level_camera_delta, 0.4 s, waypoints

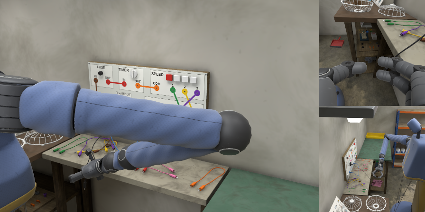R -351 693 1247, -65 51 56, 64 -3 77, 20, tips 0 -22 158, 15 21 160, -15 21 160. Base. Camera 1526, 0 29 96, 100 1 0

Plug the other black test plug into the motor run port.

R506543509525543520499t500500500i500499500m500500500 B500500500
